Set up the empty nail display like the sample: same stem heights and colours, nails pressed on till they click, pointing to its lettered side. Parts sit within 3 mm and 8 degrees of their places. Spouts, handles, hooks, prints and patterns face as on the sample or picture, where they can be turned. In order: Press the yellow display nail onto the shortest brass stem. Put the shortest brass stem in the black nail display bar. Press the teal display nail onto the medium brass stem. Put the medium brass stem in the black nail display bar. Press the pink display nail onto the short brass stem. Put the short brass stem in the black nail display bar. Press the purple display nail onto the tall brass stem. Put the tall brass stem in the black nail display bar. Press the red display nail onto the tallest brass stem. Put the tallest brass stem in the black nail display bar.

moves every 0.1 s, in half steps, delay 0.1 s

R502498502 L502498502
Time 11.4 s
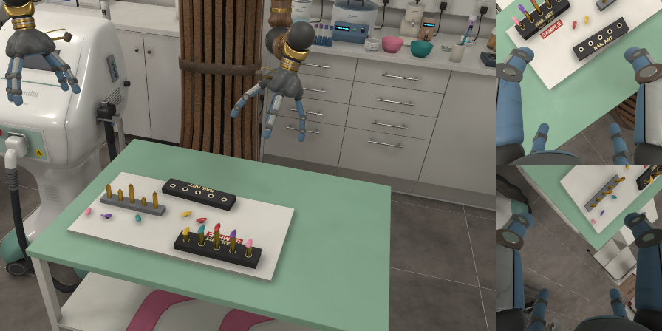C534 R357643562518595473477477405195t500390679i609500679m500609679r391500679e329589684 L525663562471593477405474516195t500610679i610500679m500390679r390500679e540634676

B502504503
B508515511
B516528522
B522540530
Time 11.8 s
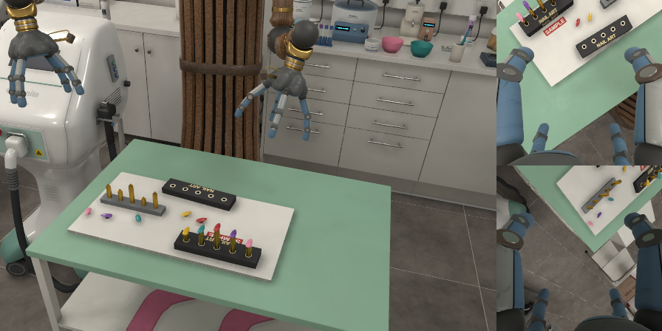C534 R367643555520594473480477405195t500390679i609500679m500609679r391500679e337589674 L535662561473593476404475513195t500610679i610500679m500390679r390500679e547634674

B525547535
B526548536
B524544534
B519535527
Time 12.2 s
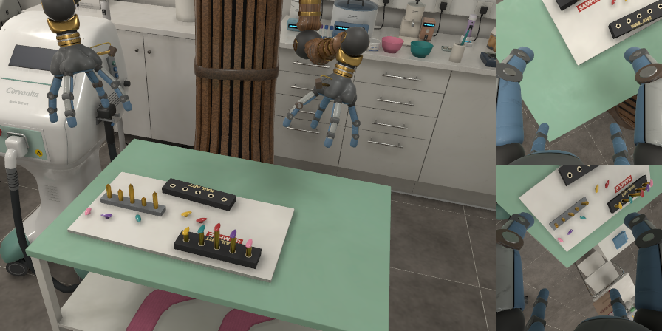C534 R409643530521595476491478403195t500390679i609500679m500609679r391500679e362589647 L574664553474593474404474502195t500610679i610500679m500390679r390500679e571634669

B511521517
B503507507
hold
hold
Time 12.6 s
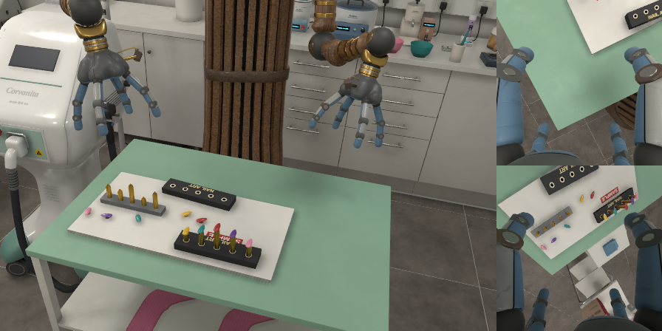C534 R418642526522595477494477403195t500390679i609500679m500609679r391500679e369589641 L583663555475593473403474500195t500610679i610500679m500390679r390500679e578634669

hold
hold
hold
L508502502
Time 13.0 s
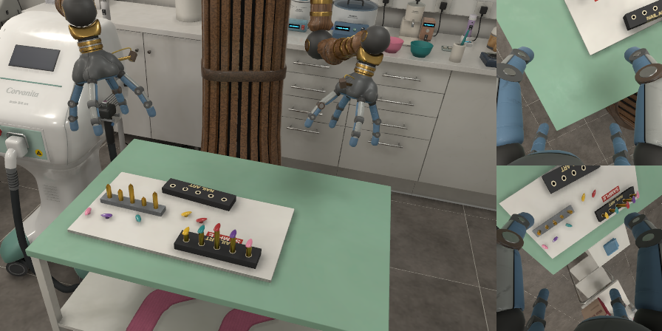C534 R418643525523595477494478403195t500390679i609500679m500609679r391500679e369589640 L583663554476593473403474499195t500610679i610500679m500390679r390500679e578634669

hold
hold
hold
R520506514496492504500t500503500i497500500m500497500r503500500 L530494504496492494500
